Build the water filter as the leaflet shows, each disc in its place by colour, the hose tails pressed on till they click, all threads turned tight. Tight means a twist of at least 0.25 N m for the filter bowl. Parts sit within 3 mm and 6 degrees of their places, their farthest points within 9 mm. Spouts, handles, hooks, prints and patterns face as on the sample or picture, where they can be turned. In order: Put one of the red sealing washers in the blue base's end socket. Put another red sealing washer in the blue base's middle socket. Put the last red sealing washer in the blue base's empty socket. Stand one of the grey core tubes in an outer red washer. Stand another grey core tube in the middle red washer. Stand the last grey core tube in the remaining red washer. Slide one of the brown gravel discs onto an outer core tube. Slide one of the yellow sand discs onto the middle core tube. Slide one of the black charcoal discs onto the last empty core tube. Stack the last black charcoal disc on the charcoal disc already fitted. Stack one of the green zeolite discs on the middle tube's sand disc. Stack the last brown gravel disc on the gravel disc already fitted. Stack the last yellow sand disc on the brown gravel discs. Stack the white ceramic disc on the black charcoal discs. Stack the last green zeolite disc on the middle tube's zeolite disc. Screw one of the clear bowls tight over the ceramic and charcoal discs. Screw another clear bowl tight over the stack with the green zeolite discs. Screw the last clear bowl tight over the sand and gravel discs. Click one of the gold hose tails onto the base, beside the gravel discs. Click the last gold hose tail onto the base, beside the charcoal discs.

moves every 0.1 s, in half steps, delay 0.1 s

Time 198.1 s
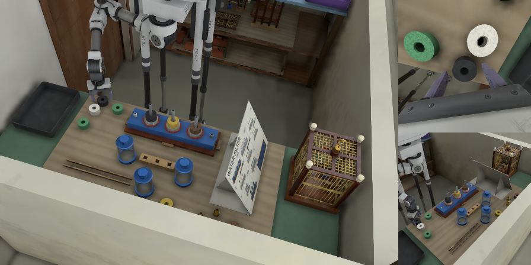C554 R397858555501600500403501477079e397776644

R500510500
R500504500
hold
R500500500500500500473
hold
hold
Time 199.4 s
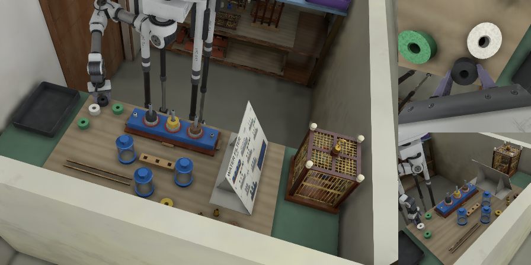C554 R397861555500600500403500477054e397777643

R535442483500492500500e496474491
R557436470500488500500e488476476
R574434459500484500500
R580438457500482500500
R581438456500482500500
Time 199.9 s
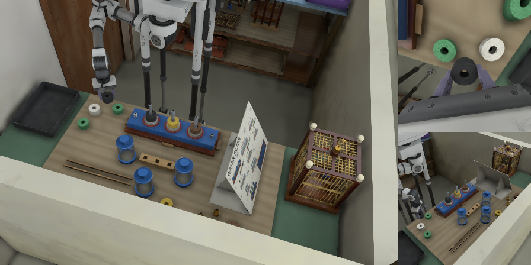C554 R410845548500600500406500467054e394769636

R583438455500482500500
R583438455500482500500
R581440456502482499500
R581440456502482499500
R580438454500484500500
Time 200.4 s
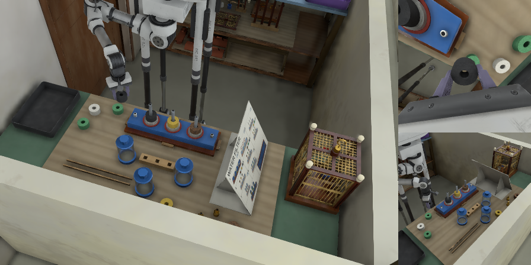C554 R429830538500600500411500454054e389761620

R580438454499484498500
R580440454499482498500
R583442455500482500500
R583446455500482500500
R578464455500482500500
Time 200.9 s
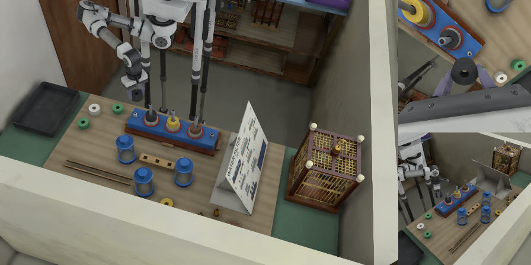C554 R451814526500600500420500441054e390751594

R569486462499482498500
R544510476500488497500
R519524489499494498500
R503520498500498500500
hold
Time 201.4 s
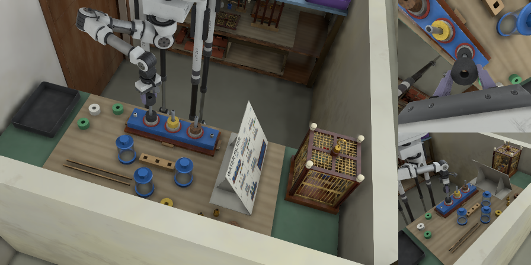C554 R465812518500600500428500431054e394748575

hold
hold
R499506498
R500514497
R500522497
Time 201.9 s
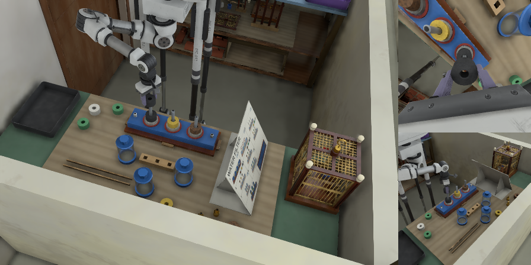C554 R465814518500600500428500431054e394748575

R500530500
R500546500
R500560500
R500568500e493536486
R500566500
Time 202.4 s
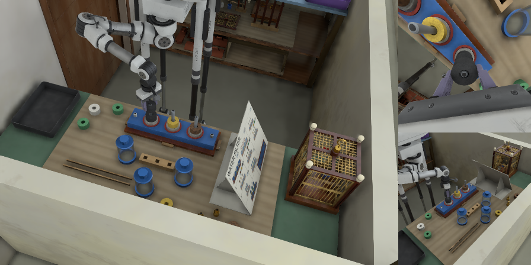C554 R465827518500600500428500431054e393754572

R500548500
R500526500500500500518
hold
R500502500
hold
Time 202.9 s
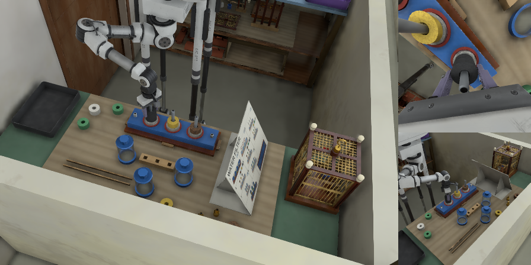C554 R465834518500600500428500431071e392758570

hold
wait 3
R500478500
R494456502500496500506
R469442512500492500500
R440444522500486500500
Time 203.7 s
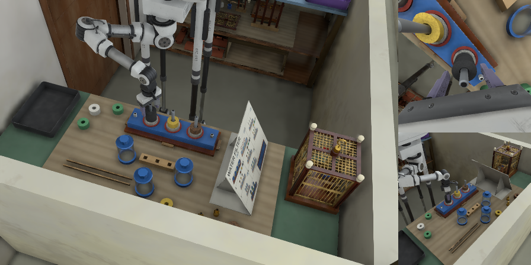C554 R464828518500600500429500430072e392754575

R416474529500484500500
R401508530500482500500
R394530520500482500500
R392536509500482500500
R390536499500482500500
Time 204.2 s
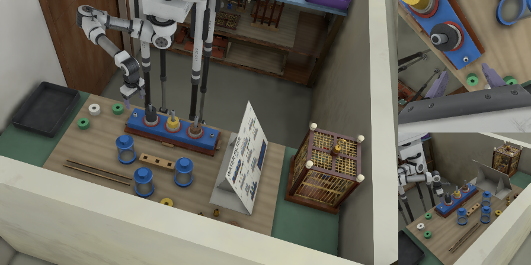C554 R440827524501600500440500420078e387761600

R389536494498482501500
R390534489500482503500
R392536485500482503500
R391536481500482500500
R390536479498482501500
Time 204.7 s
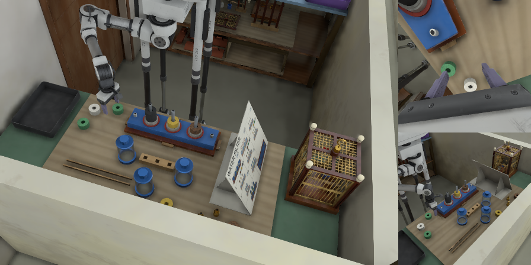C554 R412836522500600500454500411078e386768610

R390534479498482501500
R393534479500482503500
R403538480500484503500
R420542483498486501500
R448538488498490501500
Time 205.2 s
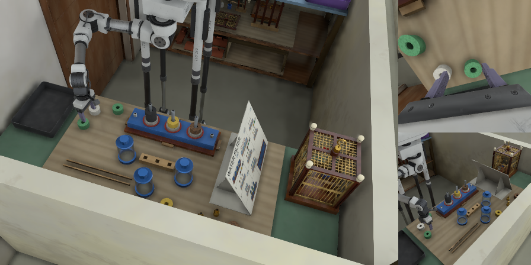C554 R385846517500600500468500405078e385775607

R474532494500494500500
R492518496
R499506498
hold
R500500500
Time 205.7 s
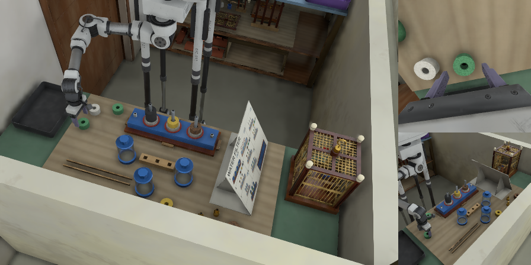C554 R379851515501600500472500404078e385778606

R500502500
R500510500
R501520502
R501532502
R501538502
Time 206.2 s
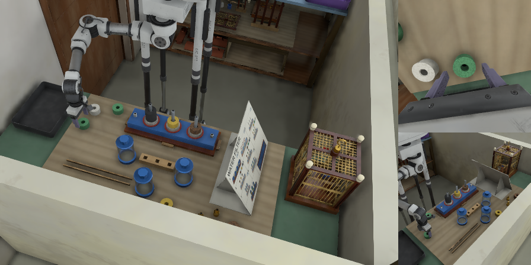C554 R379855516500600500472500404078e385779606

R500534500
R500524500
R500512500
R500504500
hold
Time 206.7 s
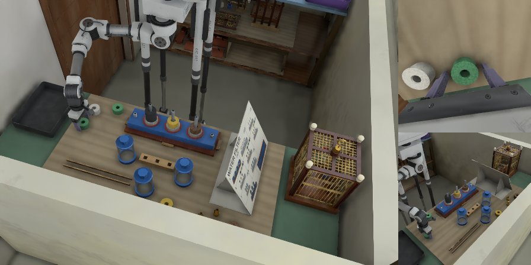C554 R379861516500600500472500404078e385782605

R500500500500500500473
hold
hold
hold
hold
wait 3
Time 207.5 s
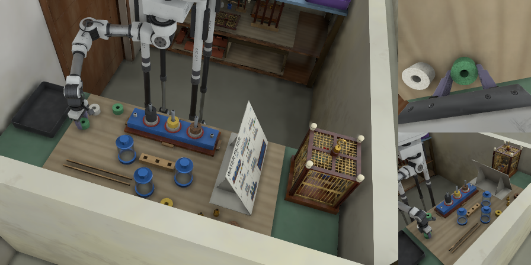C554 R379861516501600500472500404055e385782605

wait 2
R502478499
R508456497
R526434489
R548424481e500466486
R570426471e500466476
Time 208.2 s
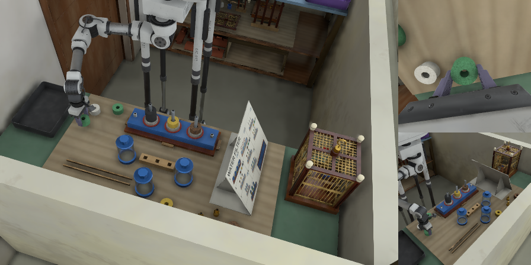C554 R383851514500600500472500404055e385778605

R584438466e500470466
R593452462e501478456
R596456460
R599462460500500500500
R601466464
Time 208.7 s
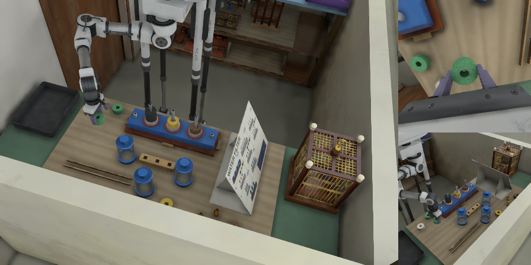C554 R408835504500600500472500404055e386769593

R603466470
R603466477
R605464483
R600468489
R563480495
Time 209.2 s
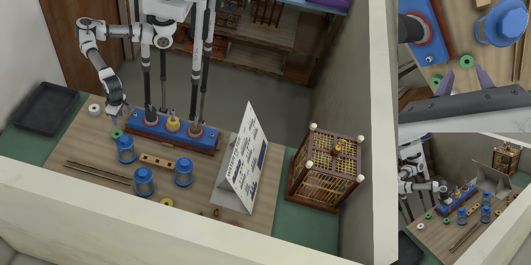C554 R433827499500600499472499404051e388764580

hold
hold
R491512501500494500527
R484524501500488500500
R471546503500480500500
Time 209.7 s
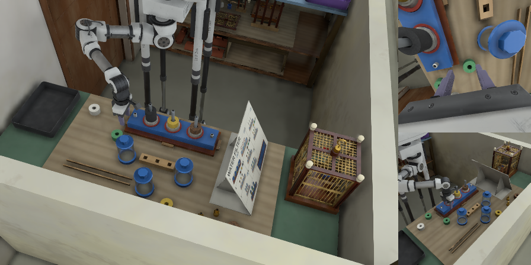C554 R437827498500600499474499403051e389763576

R459562504500474500500
R452574504500472500500
R453576503500472500500
R463572504499474498500
R473564504500480500500
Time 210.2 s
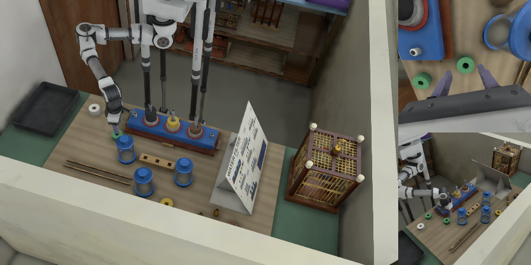C554 R426846500501600500499500400075e387774581

R485548503500488500500
R496532501500492500500
R497516500
R500504500
hold
